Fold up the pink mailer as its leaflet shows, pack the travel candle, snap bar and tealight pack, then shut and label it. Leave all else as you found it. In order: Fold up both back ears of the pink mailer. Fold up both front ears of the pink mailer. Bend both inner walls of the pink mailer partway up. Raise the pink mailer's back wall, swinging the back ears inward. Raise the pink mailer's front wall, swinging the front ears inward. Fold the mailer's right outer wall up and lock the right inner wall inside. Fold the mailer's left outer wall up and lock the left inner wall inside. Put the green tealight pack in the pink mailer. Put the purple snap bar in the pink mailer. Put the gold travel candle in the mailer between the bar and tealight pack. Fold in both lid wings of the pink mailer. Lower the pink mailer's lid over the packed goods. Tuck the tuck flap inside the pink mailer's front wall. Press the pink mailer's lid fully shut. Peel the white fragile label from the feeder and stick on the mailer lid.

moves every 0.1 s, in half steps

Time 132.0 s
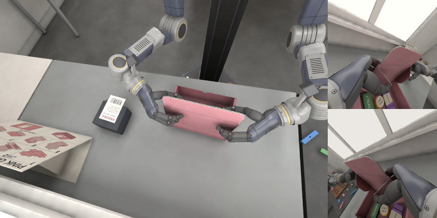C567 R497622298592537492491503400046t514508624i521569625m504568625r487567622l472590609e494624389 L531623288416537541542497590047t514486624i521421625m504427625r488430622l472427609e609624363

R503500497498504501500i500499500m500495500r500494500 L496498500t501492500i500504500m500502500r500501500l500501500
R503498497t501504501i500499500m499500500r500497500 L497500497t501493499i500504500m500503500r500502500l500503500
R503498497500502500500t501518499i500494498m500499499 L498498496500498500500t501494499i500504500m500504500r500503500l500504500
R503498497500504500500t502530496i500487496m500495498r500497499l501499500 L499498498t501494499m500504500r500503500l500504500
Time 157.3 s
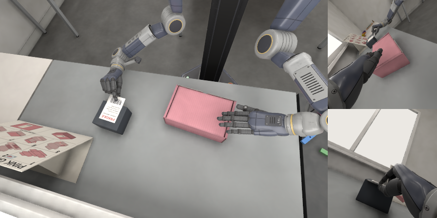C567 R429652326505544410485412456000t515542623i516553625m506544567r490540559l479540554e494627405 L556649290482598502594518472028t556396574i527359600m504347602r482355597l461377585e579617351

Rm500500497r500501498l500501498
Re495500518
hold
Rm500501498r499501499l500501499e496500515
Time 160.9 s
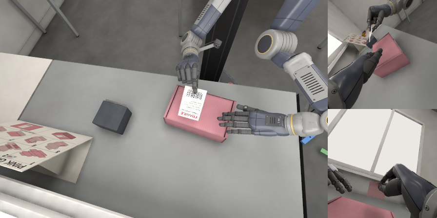C567 R511626317505540409475412460000t515542623i517552625m506545563r490542556l478541551e562593417 L557649290482598502594518472027t556396574i526361602m504347602r482355597l461377585e579617351

R499500503t502509497r500501499 Li500496495
R497500503
hold
hold
Li501497496
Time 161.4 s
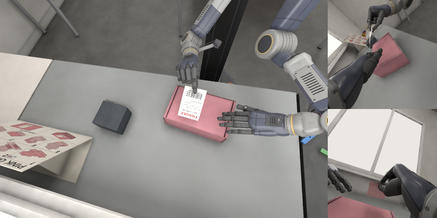C567 R511626317505540409475412460000t515542623i517552625m506545563r490543556l478541551e562593417 L557649290482598502594518472028t556396574i526360601m504347602r482355597l461377585e579617351

R500500500
R499500498 L499498498 B498501498
R499500494500498500500 L499498494500498500500 B495502496
R499498489499496498500 L503498492 B493502495
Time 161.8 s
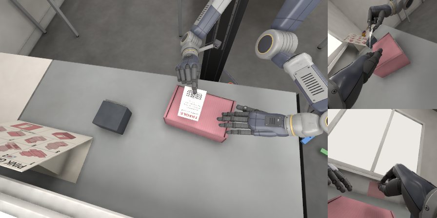C567 R511627317506540409475412460000t515542623i517552625m506545563r490543556l478541551e562594417 L556650290482598503594518472028t556396574i527360601m504347602r482355597l461377585e579616351

R500496487 L505498491500498500500 B492503494
R499498483500498500500 L502498486500496500500 B491504492
R498500477500496500500 L501498482500496500500 B489504490
R499500474500496500500 L502498481500496500500i500497496 B488504489
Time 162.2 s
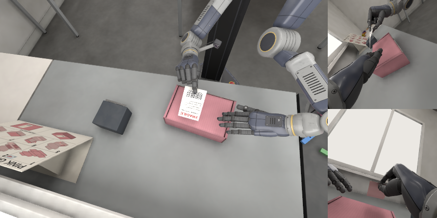C567 R511626317506540409474412460000t515542623i517552625m506545563r490543556l478541551e562596419 L556649290482598503594518472028t556396574i527360601m504347602r482355597l461377585e580615351

R499498474500496500500 L502498481498496501500 B487505489
R498498472500496500500 L504498480498494501500 B486505489
R499498470500494500500 L505500478500494500500 B485505488
R497498470500494500500 L504498476499496498500 B485506487
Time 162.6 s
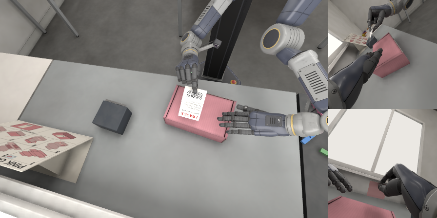C567 R511626317506540409474412460000t515542623i517552625m506545563r490543556l478541551e563600421 L557650290482598503594518473028t556396574i526360601m504347602r482355597l461377585e582613352

R497500470500496500500 L503498479499496498500 B486506487
R500500471500496500500 L503498479500494500500 B486506488
R498498472498496501500 L503500479 B486505489
R497498475498496501500 L502498481500496500500 B487505489
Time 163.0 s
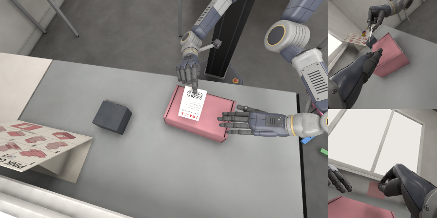C567 R511626317506540408475412460000t515542623i517552625m506545563r490543556l478541551e564604422 L557650290482598503594518472028t556396574i526360601m504347602r482355597l461377585e585610352

R499498478500496500500 L501498484498496501500 B489504490
R500500480500496500500 L502498486498496501500 B490504491
R498500481 L502498486 B491503493
R498500486500498500500 L500498491500498500500 B492503494
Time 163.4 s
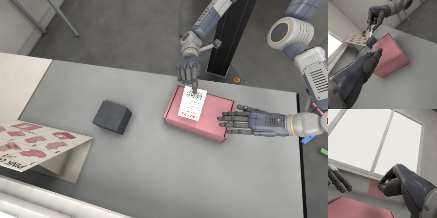C567 R511626317505540409474412460000t515542623i517552625m506545563r490543556l478541551e564606423 L556649290482598503594518472028t556396574i526360601m504347602r482355597l461377585e586608353

R498498492 L502498495 B494502495
R498498496 L501498497
hold
R498500501 L497500499499498498500
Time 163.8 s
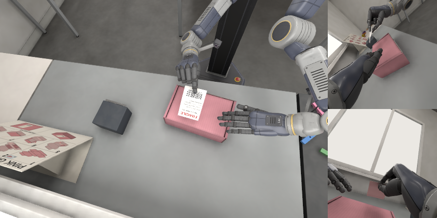C567 R510626317505540409474412460000t515542623i517552625m506545563r490543556l478541551e564606424 L557649290482598503594518472028t556396574i526360601m504347602r482355597l461377585e587608353

hold
L500498504500500500500
hold
hold
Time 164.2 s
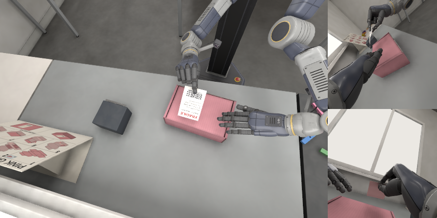C567 R511626317505540409475412460000t515542623i517552625m506545563r490543556l478541551e564606424 L557649290482598503594518472028t556396574i526360601m504347601r482355597l461377585e587608353

L499498503
hold
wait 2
R505512502499502498500 L494500505
R512528501497506495500 L490502507
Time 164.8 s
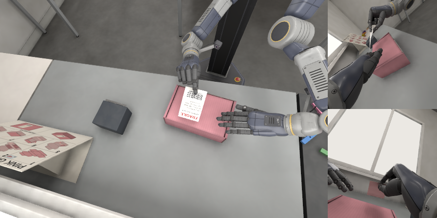C567 R511628317505540408473412461000t515542623i517552625m506545563r490543556l478541551e564606423 L556650291482598503594518472028t556396574i526359601m504347601r482355597l461377585e587608353

R514534502497508493500 L488502508
R513532500497506495500 L485502507
R507526501 L485504507
R502520504t503509497 L486504509
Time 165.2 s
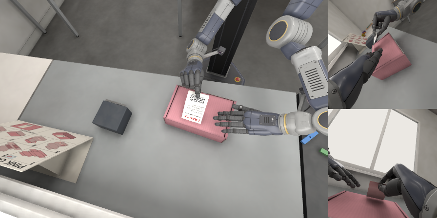C567 R514635316502538408469412463000t515542623i517552625m506545563r490543556l478541551e565604421 L553651291482598503594518472028t556396574i526359601m504347602r482355597l461377585e586608354

R501522513505500497500 L486502509
R505528520512500497500 L488502508
R505530520517500494500 L488502508
R506530517518500492500 L487502506
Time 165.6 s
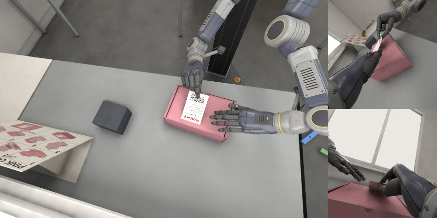C567 R515642320504547412466418455000t515542624i517552625m506545563r490543556l478541551e566604423 L550652293482598503594518472028t556396574i526359601m504347601r482355597l461377585e585609355

R503526512515500495500 L487502506
R501520506512500497500 L485504507
R500516504509500496500 L485504507500498500500
R500516504509500496500 L482504508
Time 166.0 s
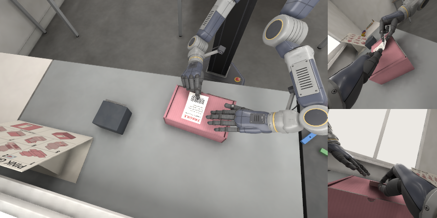C567 R515647321506554416463423448000t515542624i517552625m506545563r490543556l478541551e567604425 L547653294482598503595518473028t556396574i526359601m504347602r482355597l461377585e584609356

L460508519
L436514528
L433516527
L445518523
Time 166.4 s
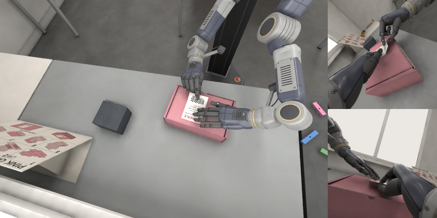C567 R515647321506555417463424447000t516542624i517552625m506545563r490543556l478541551e567604425 L535656298483598503595518473028t556396574i526359600m504347601r482355597l461377585e581610360

L467522515
L488526508
L497528503
L501528502i500498497m500501501
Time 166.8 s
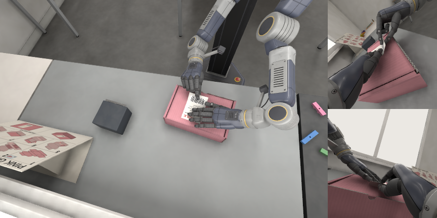C567 R515647321506555417463424447000t515541624i517552625m506545563r490543556l478541551e567604425 L532661299481598503594519473031t556396574i527356597m504345599r482354597l461377585e580611361

L501522502i500499498m500501502
Lm500501502
Li500504503m500502504r500502503
Li500501500m500504506r500503503
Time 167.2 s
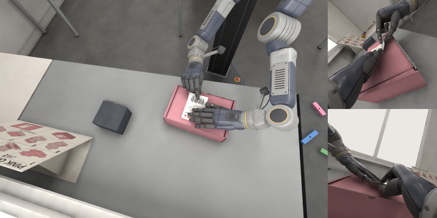C567 R515647321506555417463424447000t515541624i517552625m506545563r490543556l478541551e567604425 L532662299478598503594522473032t556396574i527355596m505343598r482353595l461377585e581611361

Rt502507498i501491497 Li499504503m499506507r500502503
R500496500t501503499i501497499 L500510504498500490500i499502500r500503503
R499492498t500499500i500501500 Li499504503m499507508
R499490498t500498500i500502500 Li499502500m499508509r500501501
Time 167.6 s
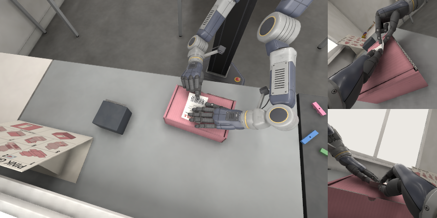C567 R515647321506555417463424447000t514540624i517553625m506545563r490543556l478541551e567604425 L531662299478597503594522473030t556396574i527357596m505345600r483355597l461377585e581611361

R498490501t500497500i499504500 Li500500498m499505505r500502502
R502492508t501497500i499505500 Li500500499m499509508
R506494517t502490499i499511500m500499505r500498504l500499502 Lm499505504
R507494525t502491499m500499504r500499504l501498505 Li500500502m499507506r500503503
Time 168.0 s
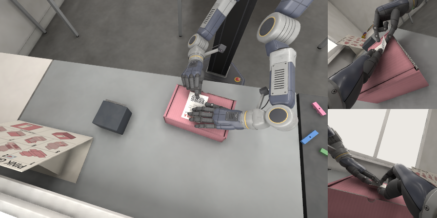C567 R516646322506555417463424447008t512530624i516561625m507544566r490541558l478541552e568603426 L531662299478597503593522472031t556396574i527356594m507344598r484354596l461377585e581611361

R509494529t503492499i499507500m500499508r500498507l501498505 L502510504m498506506
R509494529t504495499m500500505l500500502 Li499502503m496508508r498504505
R510494526m500501504r500500503l500500502 Li499503504m495508509r496504505
R510494526t505499500m500500502r500500502l501499502 Li499502502
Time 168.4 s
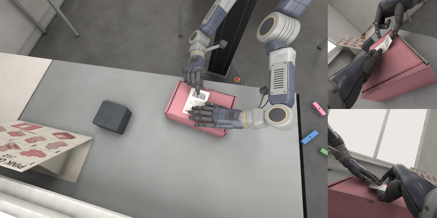C567 R517645327506555417463424447016t512524624i515566625m507544572r490540564l478539557e570602429 L531662300478598503593522471032t556396574i528355594m508344597r485354596l461377585e581611361

R510494526t506501500m500500502r500500502l501499503 Li498504505m494508510r495505505
R507494521t506502500m500500502r500500502 Li498502503m493509511
Li497502504m492510511r497505505
Rt505502500 Li497503504m492511512
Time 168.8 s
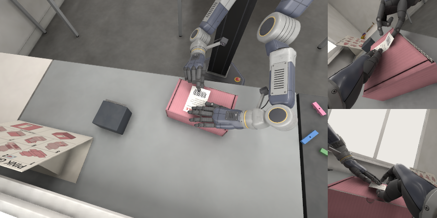C567 R518645329506555417463424447015t514525624i515566625m507544574r490540566l479539559e571601431 L531662300478597503593522471032t556396574i528354594m508344598r479357599l461377585e581611361

Rt505502500 Li497504505m491511512r501503503
Rt505502500 Li497505506m491511512
Rt501502500 L502516499i497504505m490510510r502500501
R499502503t497501500 L502520499i498505505m490510511
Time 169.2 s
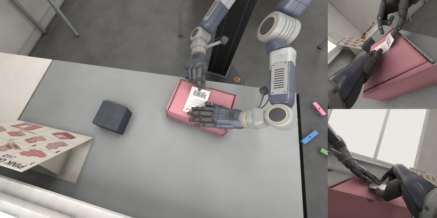C567 R519644330506555417463424447012t518528624i515566625m507544574r490540566l479539559e571601431 L531662300478597503593522471032t556396574i527355595m504344598r479357600l461377585e581611361

R501502506 Lr503500501
R502502514t498500500 Lr504501501
R502500519 Li498506507m493513514r504500501
R501498517 Lm493514514r505500500
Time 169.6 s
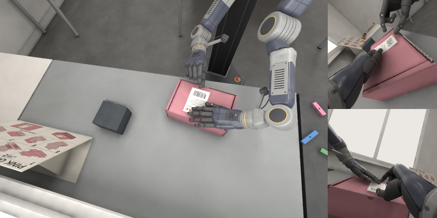C567 R519644333506555417463424447012t516528624i515566625m507544574r490540566l479539559e572600433 L531662300477597503593523471032t556396574i527355595m504344598r479356599l461377585e581611360

R502498510 Lm493514514r505500500
Li498507508m493514514r506501501
Lm493515515r506500499
Li498507508m493516515r506499499
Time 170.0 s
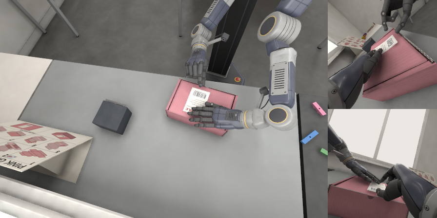C567 R520644334506555417463424447012t516528624i515566625m507544574r490540566l479539559e573599434 L531662300477597503593523472031t556396574i527355595m504344599r481357599l461377585e581611360

Lm493516516r507499498
Lm493517516r505500500
R497500497
Lr502501502
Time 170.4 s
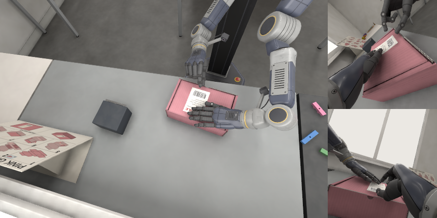C567 R519644334506555417463424447012t516528624i515566625m507544574r490540566l479539559e573599434 L531662300476597503593524471031t556396574i527356596m504345600r485355597l461377585e581611360

R497502497 Lm494517516r501501502
Li498506506m494518516r500501501
R499500498
Li498506506r499501501
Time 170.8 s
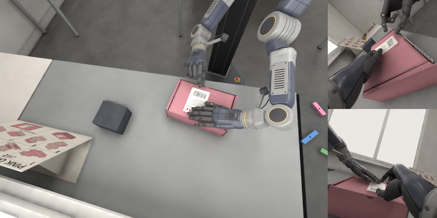C567 R519644334506555417463424447012t516528624i515566625m507544574r490540566l479539559e573600433 L531662300476597503593524471030t556396574i527357597m504346601r485355597l461377585e581611360

R485490507502500499500t500490500i500510500 L507514501i498506506m494518516
R456472520504500498500t500482500i500518500 L509506509r499500501
R434464529507500497500t500476500i500524500 L510498513500498485500r499500500
R422470532512500497500t500474500i500525500e476528511 L512494516499500487500i500505505r499500500
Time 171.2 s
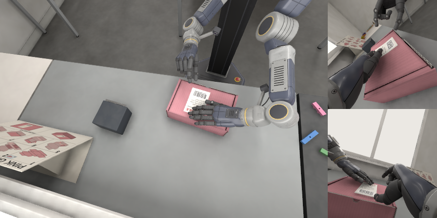C567 R509639338507558419461427444044t515507625i515588625m507544574r490540566l479539559e571602436 L532660301479598503593521471026t556396574i524360601m499349605r484356599l461377585e580612362

R419474533512500497500t499477499i500522499e470532501 L511490519r499499498
R417476534511500495500t500485498e463538495 L509486520500502491500i502502502m500513511r499497497
R416476532511500495500e455542492 L507486519i502497497m501511510
R416476532513500494500e447544491 L507484519i502495495m503508507r500499498
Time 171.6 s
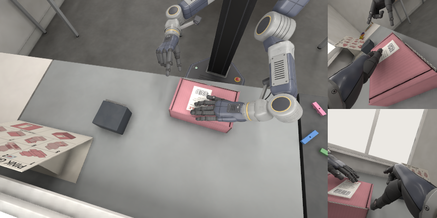C567 R490634345509565425459434437071t515488623i515604624m507544574r490540566l479539559e563610436 L533657305481598503594519471021t556396574i526361601m496359613r482355598l461377585e581614366

R430480524511500495500e446538492 L521488532500502496500i501495495m504506505
R453488509509500496500 L547502553m505503502
R471490498507500497500 L556516560m505499500e525534554
R476492496507502497500 L550524550m504498499
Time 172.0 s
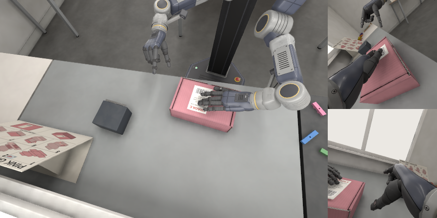C567 R480631347512570430457440433071t515487623i515604624m507544574r490540566l479539559e552617435 L542657315482598502594518471024t556396574i527357597m499356612r483355598l461377585e584619375

R475492494509502496500 L530532532m505499499
R472494493509500496500 L514540516m506500500
R472494493507500497500 L503536507m507501502
R472494493507500497500 L501524506m507503503
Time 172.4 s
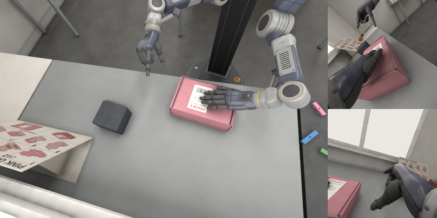C567 R475630345514574434456445429071t515487623i515604624m507544574r490540566l479539559e543622436 L545662317479598503593521471031t556396574i527356596m501344599r483354596l461377585e587622378

R471494494507500497500 L501502506m508506506
R470494496507500497500 L501474506m509507507
R479496499505500497500 L482466513m508506507r500501502
R492496502 L450480525
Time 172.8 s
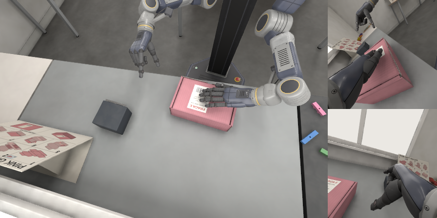C567 R469629344515577438454450426071t515487623i515604624m507544574r490540566l479539559e531626439 L541658318482598503594518470028t556396574i527357597m510350606r483355597l461377585e587622379

L442500527m497498498
L460516519m495497496r500500499
L480524509r500500499
L493530503m498499499r500500499
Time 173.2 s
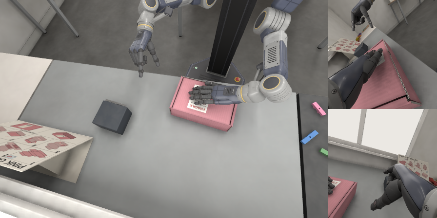C567 R469629344515577438454450426071t515487623i515604624m507544574r490540566l479539559e531626439 L533661322482598503594518470030t556396574i527356597m506345599r483355597l461377585e586622381

L501526502m498500500
L503520503m498501502
L501500502m498502503r499501502
L503470501i500503504
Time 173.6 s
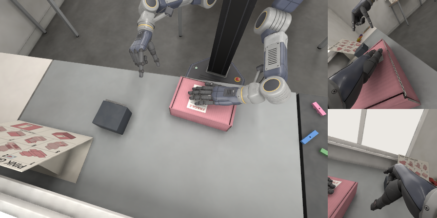C567 R470629344515577438454450426071t515487623i515604624m507544574r490540566l479539559e531626439 L533661322481598503593519470032t556396574i526355595m504344598r482353595l461377585e586622381

L510444498i500503504m499505506r500503504
L523426494i500501501m500503504r500502502e485490487
L545428483m501501502
L569440472i500499499m501500500
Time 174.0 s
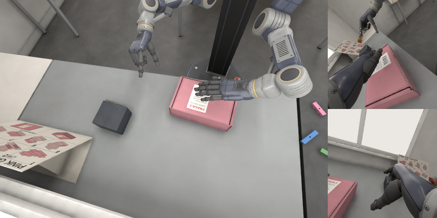C567 R469629344515577438454450426071t515487623i515604624m507544574r490540566l479539559e531626439 L540647319482598503594517470029t556396574i526357598m504346602r482356598l461377585e584621379

R503500501 L582452464
L586456462
L579460466m500501500e519486451
L570464470m500501500e556496454
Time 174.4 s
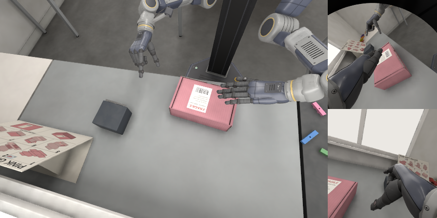C567 R469629344515577438454450426071t515487623i515604624m507544574r490540566l479539559e531626439 L558637310482598503594518470027t556396574i527356597m505352608r482356598l461377585e586618369

L563468473500500500500m500496495e584502457
L543480484e566502471
L518492496
hold
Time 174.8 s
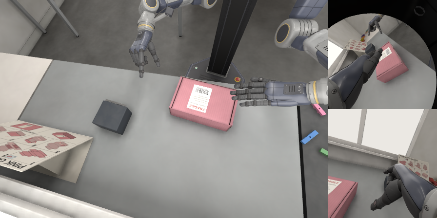C567 R470629344515577438454450426071t515487623i515604624m507544574r490540566l479539559e531626439 L565634307482598503594518470028t556396574i527356597m505350606r482356598l461377585e599618363

hold
hold
hold
hold
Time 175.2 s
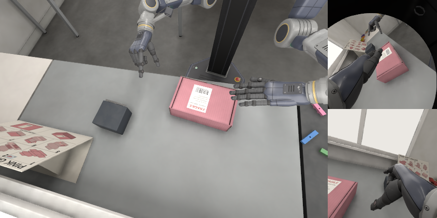C567 R470629344515577438454450426071t515487623i515604624m507544574r490540566l479539559e531626439 L565634307482598503594518470028t556396574i527356597m505350606r482356598l461377585e599618363

R504498505
hold
hold
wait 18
Lm500501500
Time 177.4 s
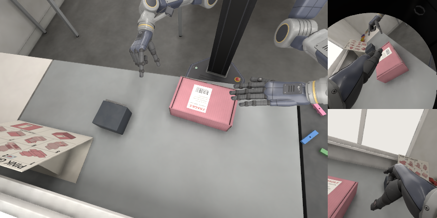C567 R470629345515577438454450426071t515487623i515604624m507544574r490540566l479539559e532626439 L565634307482598503594518470028t556396574i527356597m505350606r482356598l461377585e599618363

Lm500497496
hold
hold
hold
hold
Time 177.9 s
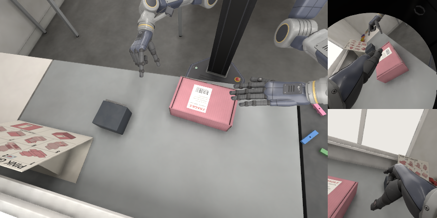C567 R470629345515577438454450426071t515487623i515604624m507544574r490540566l479539559e532626439 L565634307482598503594518470028t556396574i527356597m505350606r482356598l461377585e599618363

hold
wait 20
L464516508
L429534513500498500500
L415540517500496500500
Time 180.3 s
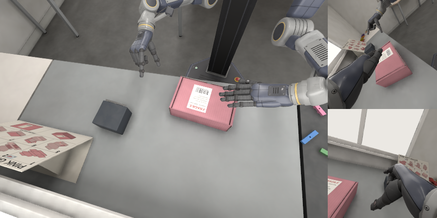C567 R470629344515577438454450426071t515487623i515604624m507544574r490540566l479539559e532626439 L555639309483598503594517471028t556396574i527356597m505350606r482356598l461377585e597619365

L415538517500496500500
L415538517500496500500
L420540517
L430548515498498501500
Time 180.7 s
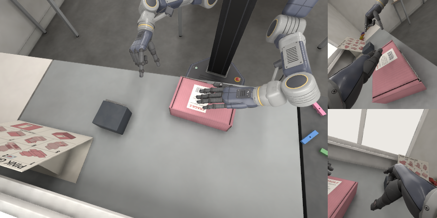C567 R470629345515577438454450426071t515487623i515604624m507544574r490540566l479539559e532626439 L537648312483599503595517473028t556396574i526356597m505350606r482356598l461377585e594620370

L443554511498498501500
L470556507
L493554503
L501548502
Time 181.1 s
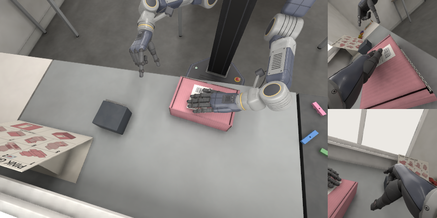C567 R470629345515577438454450426071t515487623i515604624m507544574r490540566l479539559e532626439 L531660313482598502595518474029t556396574i526356597m505347603r482356598l461377585e593621371

L503538501m500497496
L502528504m499504504
Lm499504504r501501501
Lr501502502
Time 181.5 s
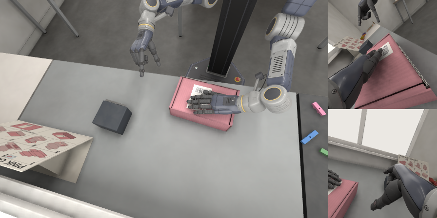C567 R470629345515577438455450426071t515487623i515604624m507544574r490540566l479539559e532626439 L531662313478598502594522474032t556396574i527355595m505344599r482354595l461377585e593621372

L500508504i500502502m499504503r501502503
L503472505m498505505
L506434504499500489500i500502502m498506505
L525418502m499501499
